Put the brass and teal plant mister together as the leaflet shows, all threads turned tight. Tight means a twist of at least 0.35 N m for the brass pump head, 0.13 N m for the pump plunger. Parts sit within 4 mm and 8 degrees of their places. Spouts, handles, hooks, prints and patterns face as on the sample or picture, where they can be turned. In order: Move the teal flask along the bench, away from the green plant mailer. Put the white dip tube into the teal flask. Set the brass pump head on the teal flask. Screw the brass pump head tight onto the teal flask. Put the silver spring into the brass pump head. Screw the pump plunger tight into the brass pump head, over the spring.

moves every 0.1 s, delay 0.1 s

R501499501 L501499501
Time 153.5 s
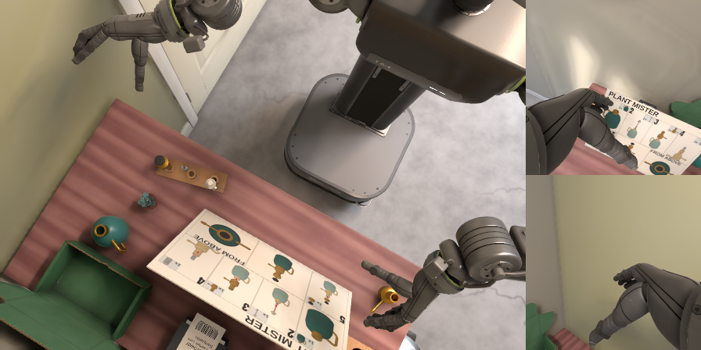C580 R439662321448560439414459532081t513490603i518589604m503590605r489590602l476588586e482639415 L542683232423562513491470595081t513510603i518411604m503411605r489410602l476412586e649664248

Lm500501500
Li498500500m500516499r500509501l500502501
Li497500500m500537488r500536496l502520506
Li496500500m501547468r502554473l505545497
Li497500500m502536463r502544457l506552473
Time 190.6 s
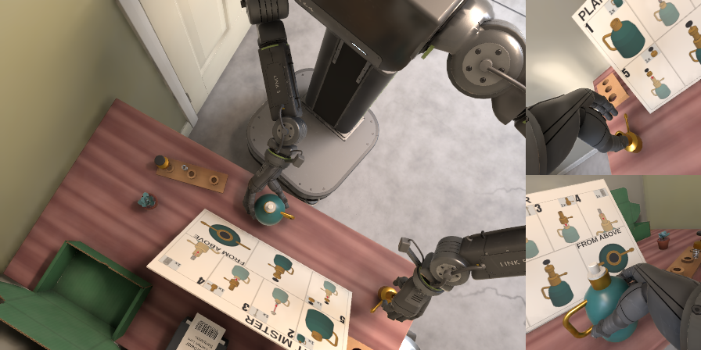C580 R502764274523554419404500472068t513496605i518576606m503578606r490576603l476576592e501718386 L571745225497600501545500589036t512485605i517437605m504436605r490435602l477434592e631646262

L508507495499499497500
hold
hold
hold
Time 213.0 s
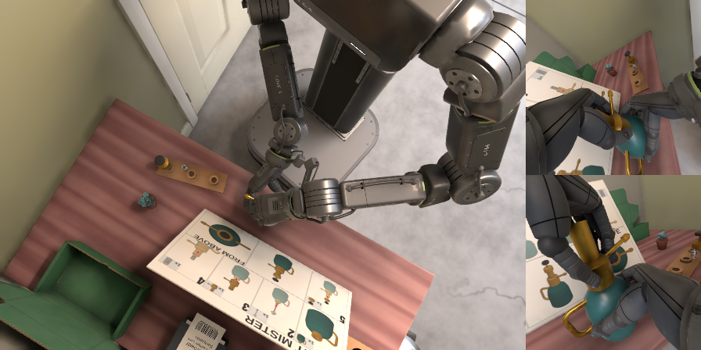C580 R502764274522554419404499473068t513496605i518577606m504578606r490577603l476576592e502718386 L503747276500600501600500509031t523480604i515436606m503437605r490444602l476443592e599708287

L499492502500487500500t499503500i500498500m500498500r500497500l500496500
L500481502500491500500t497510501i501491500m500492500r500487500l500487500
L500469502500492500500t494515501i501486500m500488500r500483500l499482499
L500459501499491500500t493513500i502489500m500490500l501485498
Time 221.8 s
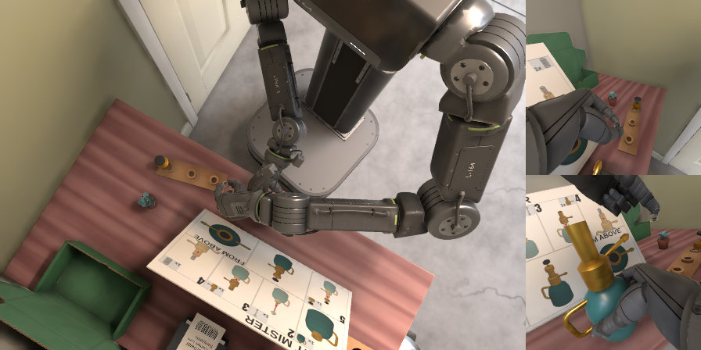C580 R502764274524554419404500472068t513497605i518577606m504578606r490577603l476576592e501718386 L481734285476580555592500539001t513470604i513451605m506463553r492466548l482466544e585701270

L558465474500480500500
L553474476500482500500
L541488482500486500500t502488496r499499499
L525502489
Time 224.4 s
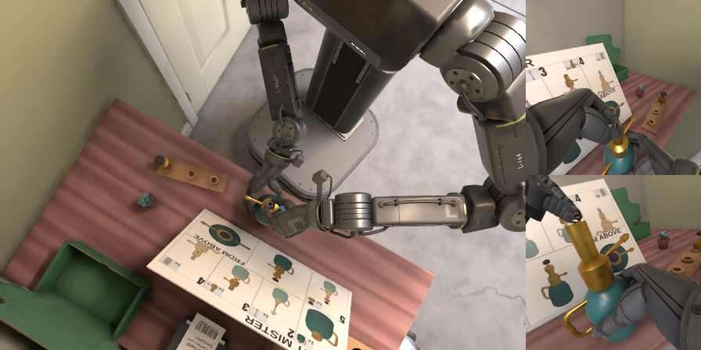C580 R502764274523554419404500472068t513497605i518577606m504578606r490577603l476576592e501718386 L504731274462581545578502562001t513470604i513451605m506462553r491464547l482465543e613693273

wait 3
Lt501494498i501506498
Lt499500500i500501500
Lt500501500i500499500
Lt500501500i500498500
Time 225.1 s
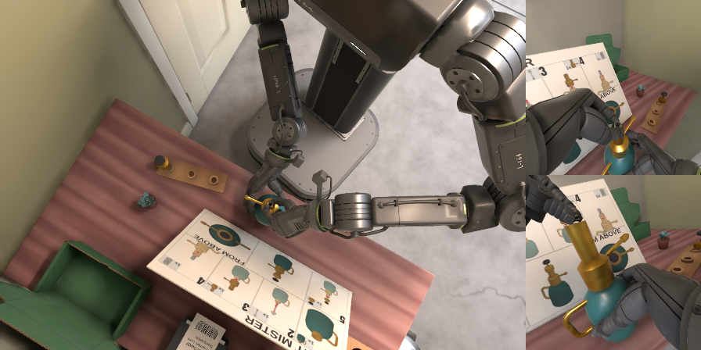C580 R502764274523554419404500472068t513497605i518577606m504578606r490577603l476576592e501718386 L504731274462581545578502562003t513471605i513450606m506462553r491464547l482465543e613693273

Lt501502500i500498500
Lt500503500i499497500
Lt500506500i499494500m500502503r500500502l500500501
Lm500501503r500501503l500502505
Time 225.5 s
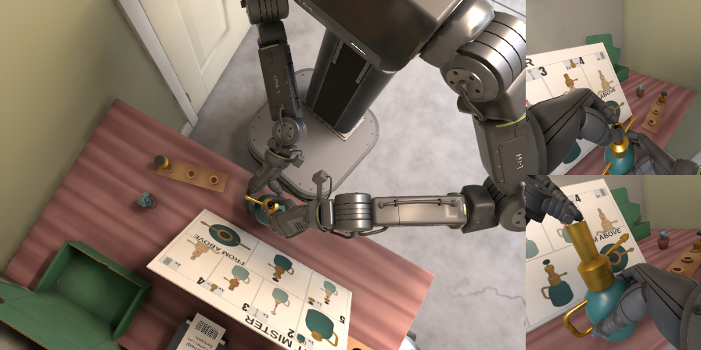C580 R502764274523554419404500472068t513497605i518577606m504578606r490577603l476576592e501718386 L504731274462581545578502562007t513474605i513447606m506462553r491464547l482465543e613693273

Lt500504500m500501506r500501506l500501504
Lr500501505l500501502
Ll501501502
Lm500500502r500500502l501501502
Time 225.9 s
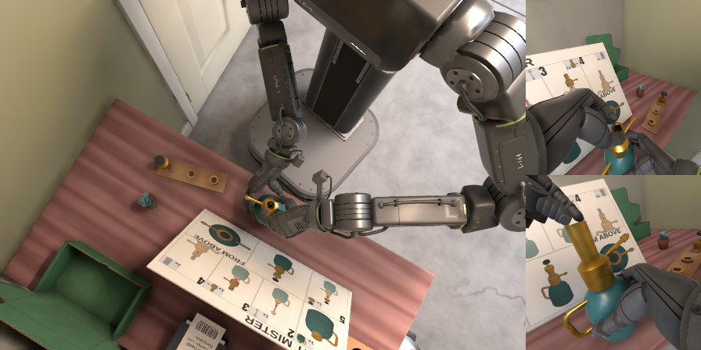C580 R502764274523554419404500472068t513497605i518577606m504578606r490577603l476576592e501718386 L504731274462581545578502562013t513479605i512443606m506464559r491466553l481467547e613693273

L499498502r500500502l501501502
L499495502m500500502
L499489502l500500501
L500482501m499500502
L500480501
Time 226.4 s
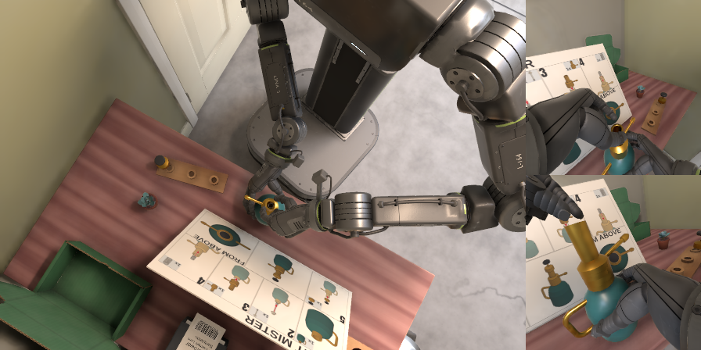C580 R502764274523554419404500472068t513497605i518577606m504578606r490577603l476576592e501718386 L503730274462581545578502562013t513479605i512443606m506464561r491466555l482468549e613693273

L500482502
L500487501
hold
hold
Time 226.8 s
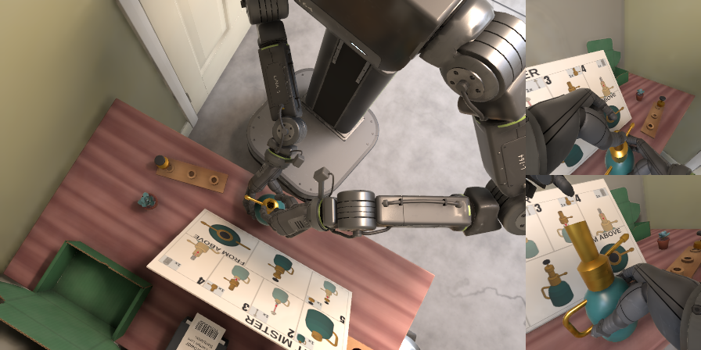C580 R502764274523554419404500472068t513497605i518577606m504578606r490577603l476576592e501718386 L504725274462581545578502562013t513479605i512443606m505464562r491466555l482468550e613691271

hold
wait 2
Lt500504501i500495501m500500504r500501501
Lt500513502i501485502m499496519r500502511l501501503
Lt500523501i501476500m499477537r499493532l501499523
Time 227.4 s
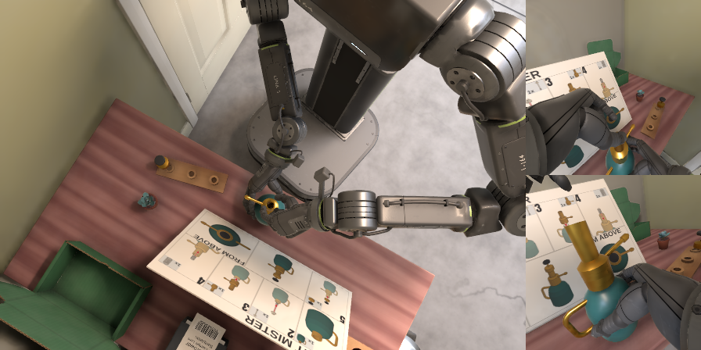C580 R502764274523554419404500472068t513496605i518577606m504578606r490577603l476576592e501718386 L504724274462581545578502562013t513479605i512442606m505464562r491466555l482468550e613691271

Lt500526498i503476498m499456538r498463545l498479539
Lt500520496i503483496m501456523r498448535l494449533
Lt500511497m499468507r499456515l493447514
Li502496499m499483500r500475500l497468498
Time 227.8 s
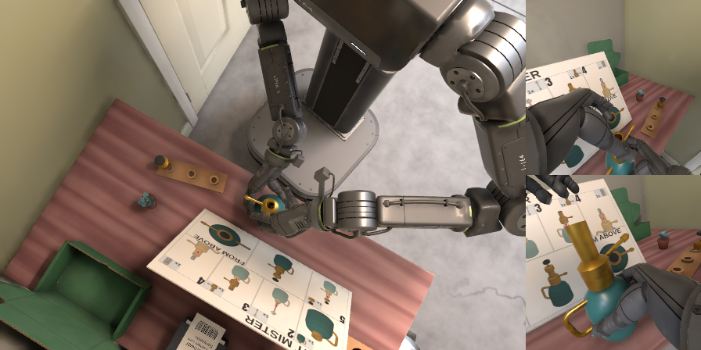C580 R502764274523554419404500472068t513496605i518577606m504578606r490577603l476576592e501718386 L504724274462581545578502562072t513506605i515415605m504427605r489437602l480448590e613691271

Lr500488498l500489496
Ll500495497
L498500503t500491502i501504501m500504500r500504500l500509504
R500501501 L493502505499501499500t500485502i500510501m500510500r500512500l500509504
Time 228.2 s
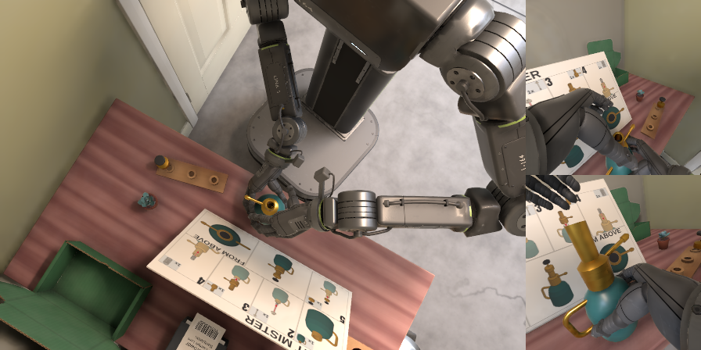C580 R502764274523554419404500472068t513496605i518577606m504578606r490577603l476576592e501718386 L504724274462581545578502562081t513511603i517411604m503410605r489411602l477414587e613691271

R499502501 L485505508497503498500t500484501i500513501m500511500r500512500l500511504
R499503501 L473509513494507496500t500489500i500511500m500511500r500511500l500505501
L460513519492510494500t500492500i500510500m500512500r500510500l500504500
R499504501 L449516524489513492500i500503500m500510500r500505500l500500499
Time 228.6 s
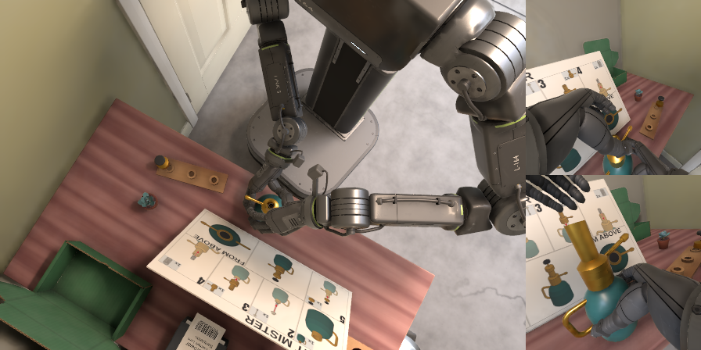C580 R503764274523554419404500472068t513496605i518577606m504578606r490577603l476576592e501718386 L500725276465583544580502560058t513494605i517425606m503422605r489424602l477429593e609694271

L441519527487515492500t500497500i500503500m500505500r500504500l499499499
L438520529486516492500t500495499m500501499r500502500l499498498
L437520529485517492500t500502500i500499500m500501500r500501500l499497498
L437520530485517493500t500499500i500500499m500501500r500501500l500498498
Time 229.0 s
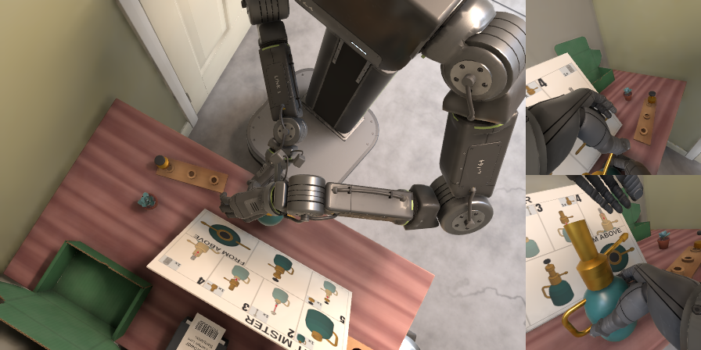C580 R503764274523554419404499472068t515496605i518577606m504578606r490577602l476576592e501718385 L486731282477589539587501549047t513490605i517430606m503431606r489430602l478432593e588703272

L437520530484517494500t500501500i500502499l500499499
L437521530484517495500
L437521531484516495500
L437521530484516496500
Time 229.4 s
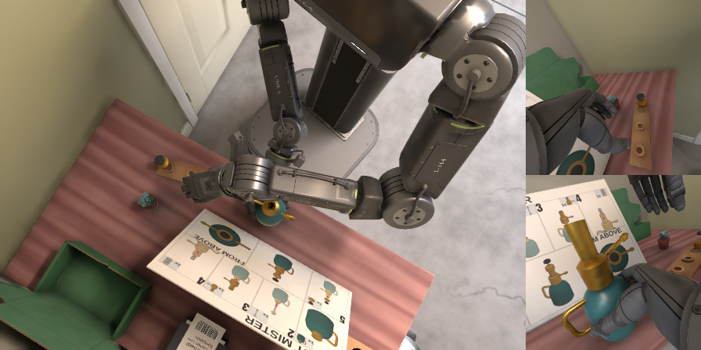C580 R503764274523554419404499472068t515496605i518577606m504578606r490577602l476576592e501718385 L464739292492597525596501529045t513489605i517431605m503432605r489431602l477430591e563704275

L439521530484516497500
L444521528485515498500e436479522
L452520525487513499500e444475518
Rt498545496 L467518517490509500500e460478512
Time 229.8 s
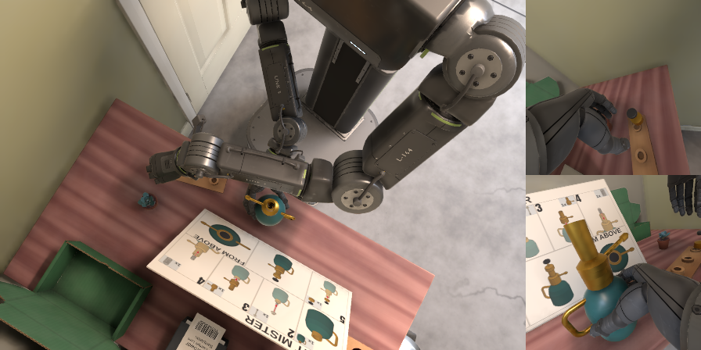C580 R503764274523554419404499472068t515496605i518577606m504578606r490577602l476576592e501718385 L447745300499599511599500513045t513489605i517432605m503432605r489431602l477430591e541700283

L480515509e476485508
hold
L497505500499501501500
hold
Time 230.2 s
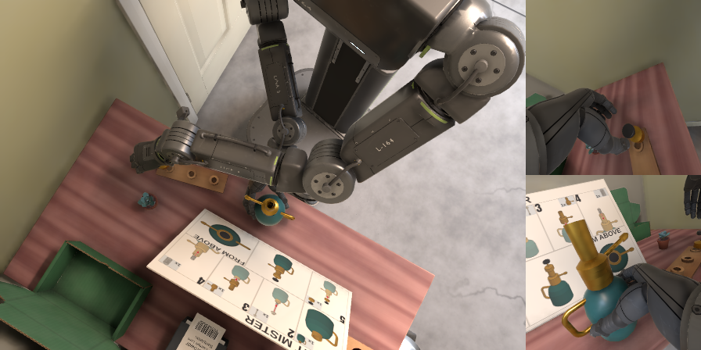C580 R503764274523554419404499472068t515496605i518577606m504578606r490577602l476576592e501718385 L436751305500600500600500503045t513489605i517432605m503432605r489431602l477430591e530694286

hold
hold
hold
hold
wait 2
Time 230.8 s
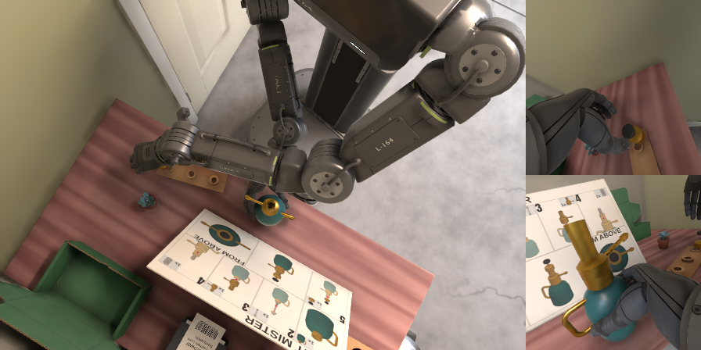C580 R503764274523554419404499472068t515496605i518577606m504578606r490577602l476576592e501718385 L436752305500600500600500502045t513489605i517432605m503432605r489431602l477430591e530694286

hold
L501500500
hold
Rt497545496i499474498r501493500
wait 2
L500506501e498498500
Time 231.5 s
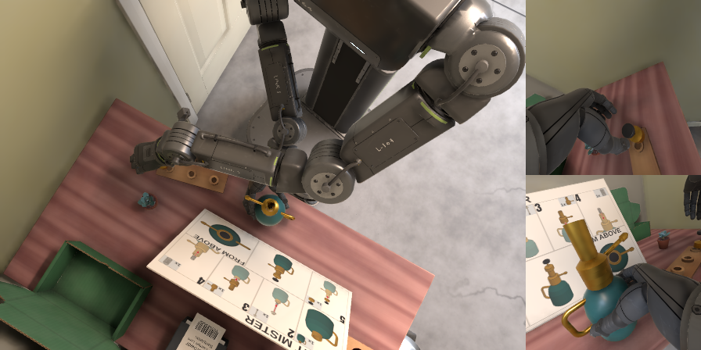C580 R503764274523554419404500472068t515496605i519576606m504578606r491577602l476576592e501718385 L436752305500600500600500503045t513489605i517432605m503432605r489431602l477430591e530694286

L501513501e496496500
L501523501e493495502
L501530500e492495506
L501534500e491498511
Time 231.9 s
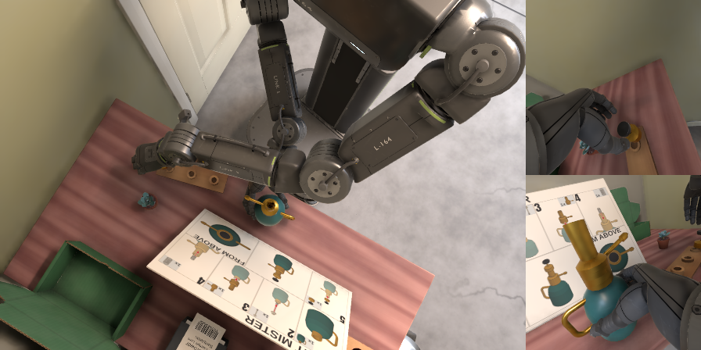C580 R502764274524554419404500472068t515496605i519577606m505578606r491577602l476576592e501718385 L436756305500600500600500502045t513489605i517432605m503432605r489431602l477430591e529693286

L501533499
L501527500
L501520500
L500512500
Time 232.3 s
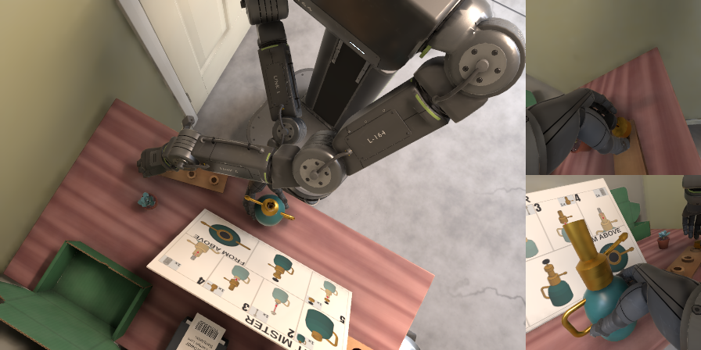C580 R502764274524554419404500472068t515496605i519576606m505578606r491577602l476576592e501718385 L436766305500600500600500502045t513489605i517432605m503432605r489431602l477430591e527693290

hold
hold
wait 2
L501499501
hold
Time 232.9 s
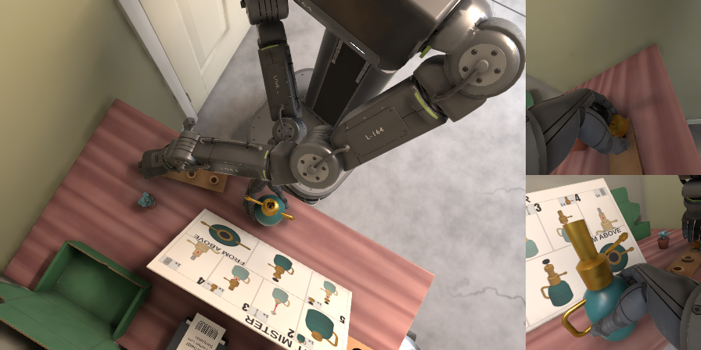C580 R502764274524554419404500472068t515496605i519576606m505578606r491577602l476576592e501718385 L436769304500600500600500503045t513489605i517432605m503432605r489431602l477430591e526693292

hold
hold
Lt500497500i500503501m500503500r500503500l500504500
Lt500492500i500509501m500509500r500508500l500509500
Lt500496500i500502500m500501500r500506500l500505500
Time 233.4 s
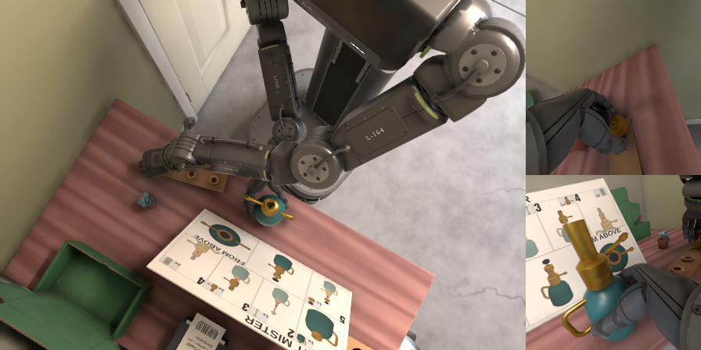C580 R502764274524554419404500472068t515496605i519576606m505578606r491577602l476576592e501718385 L436769305500600500600500503044t513489605i517432605m503432605r489431602l477430591e526693292

Lt501482496i500509498m500505499r500506500l500505500
Lt500497500i500505500m500504500l500504500
Lt500497500i500504500r500505500
Lt500501500i500501500m501500500l500503500
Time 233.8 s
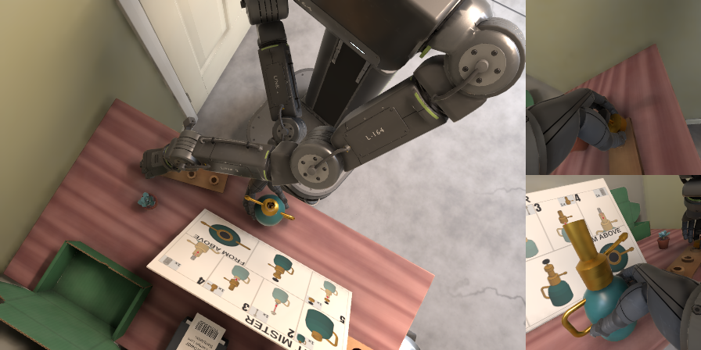C580 R502764274524554419404500472068t515496605i519576606m505578606r491577602l476576592e501718385 L436769305500600500600500503027t513478604i517439605m503438605r489439602l477439592e526694292

Lt502480494i500508498m500502499
Lt504466485i500516495m500507497
Lt505462481i499520493m500511496
L500499500t504466483i499522493m501513496
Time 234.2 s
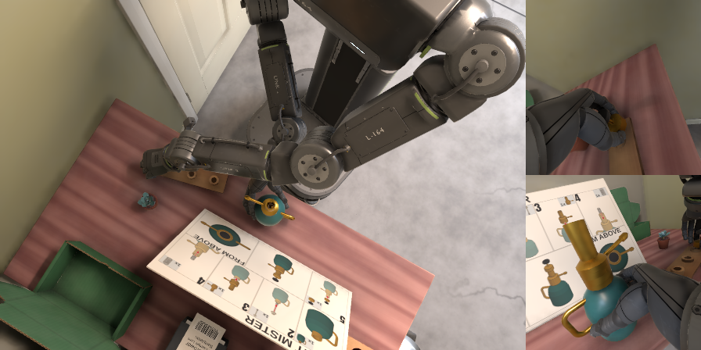C580 R502764274524554419404500472068t515496605i519576606m505578606r491577602l476576592e501718385 L436769305500600500600500503024t513476603i518439605m503439605r489443602l477441592e526694292

L500494500t504468484i499524492m501515495r500502500l500502500
L501487500t503471487i499522493m501514496
L505475498t503475489i498519495m501512496
L512465495500499500500t503478492i498516496m501511497e516496466
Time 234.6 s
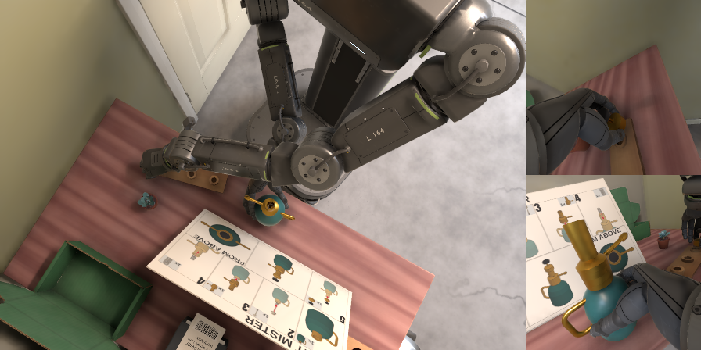C580 R502764274524554419404500472068t515496605i519576606m505578606r491577602l476576592e501718385 L436767305500600500600500502023t513475603i519439605m503439605r489444602l477443592e526693291

L526460488500497500500t502483495i499513497m501508498e529497455
R500503501 L541460482501495500500t502485495i499512497e541498449
L553463477501494500500t501485496i499511498m501507498
L559464474501494500500t501487496i499509498m500506498
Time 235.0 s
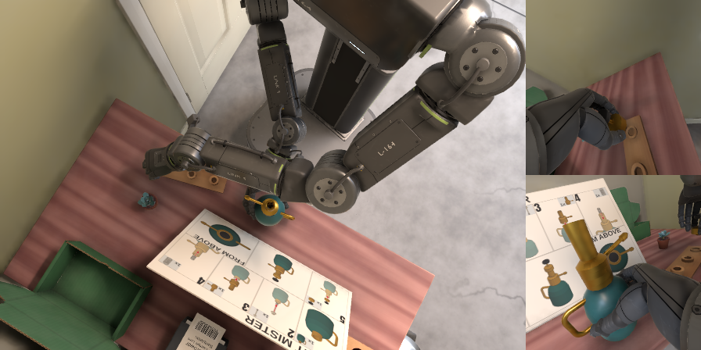C580 R502764274524554419404500472068t515496605i519576606m505578606r491577602l476576592e501718385 L442756302500600499600501505025t513477604i518439605m503439605r490445602l477443592e534693279

L561466473500494499500
L562466473500494499500t501487496i499508498
L562466473500494499500t501486496i499509498
L562466473500494499500t502483494i499511497m501506498e558484468
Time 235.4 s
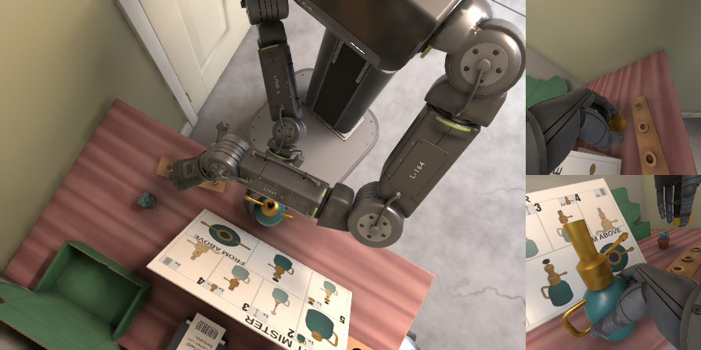C580 R502764274524554419404500472068t515496605i519577606m505578606r491577602l476576592e501718385 L461745293499600500599501512025t513477604i518440605m503440605r490445602l477443592e552692265

L562467473500494499500t502480493i500512497m501507498e558480471
L562467473500493499500e559476474
L562467473500493499500t502479493i500513497m501508498
L561468474500494499500
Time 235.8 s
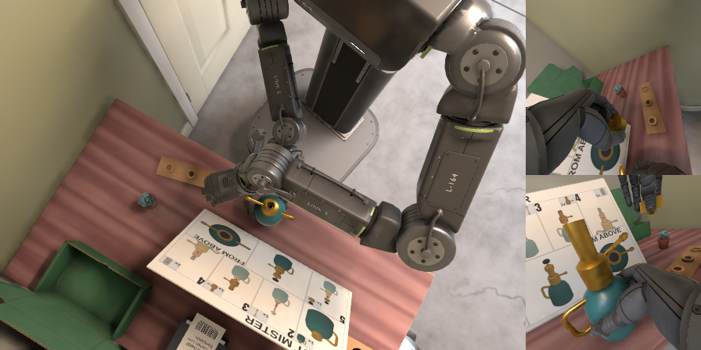C580 R503764274524554419404500472068t515496605i519577606m505578606r491577602l476576592e501718385 L480734284499600500598501519024t513477604i518440605m503440605r490445602l477443592e571687255

L556475476500494499500
L549485479500495499500t501481494i499512497m500507498
L533499486t501483495i499511497
L518509493t501485495
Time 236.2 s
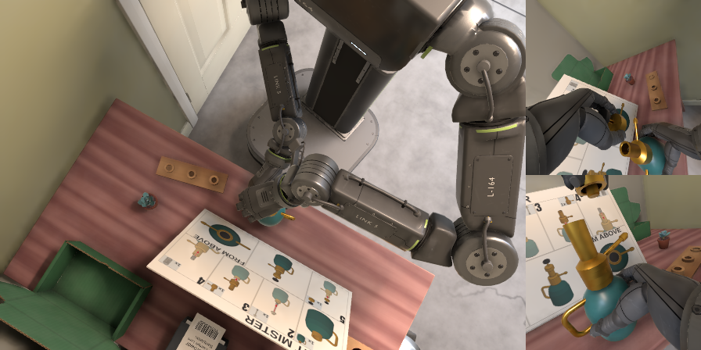C580 R503764274524554419404500472068t515496605i519577606m505578606r491577602l476576592e501718385 L499725276499600500597501525024t513477604i518440605m504439605r490445602l477443592e590679251

L506511498i499510498m501506498
Lt501485496
Lt502484495
hold
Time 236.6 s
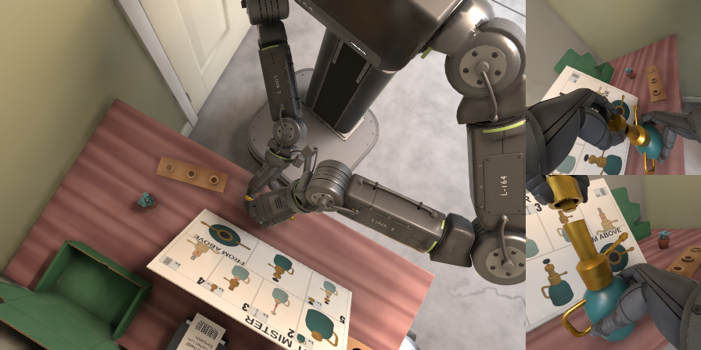C580 R503764274524554419404500472068t515496605i519576606m505578606r491577602l476576592e501718385 L503728274500600500596500527025t513477604i518440605m503440605r490445602l477443592e595677251

hold
hold
Lt502482494i499511497m500507498
Rt496545496i497474498m500487499
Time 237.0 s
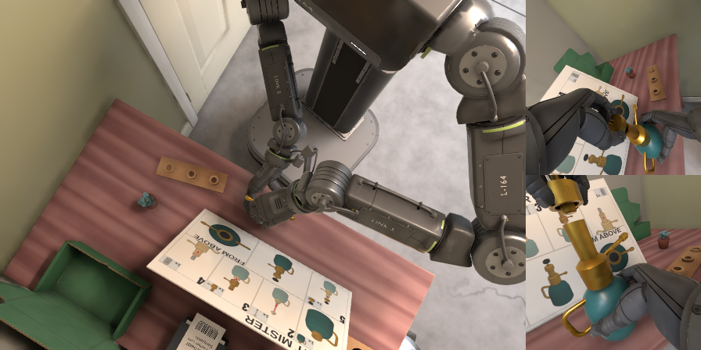C580 R503764274523554419404500472068t515496605i519577606m505578606r491577602l476576592e501718385 L503728274500600500596500527025t513477604i518440605m504439605r490445602l477443592e595677252

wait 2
Lt502482494i499512497
hold
L499499502
hold
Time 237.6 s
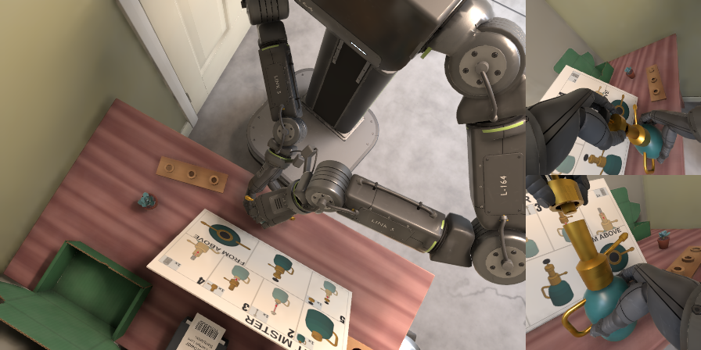C580 R503764274523554419404500472068t514496605i519577606m505578606r491577602l476576592e501718385 L503728274500600500596500527024t513477604i518440605m503439605r490445602l477443592e595677252

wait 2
L501502502500500501500
L502505502499500502500
L502508502
L501510502
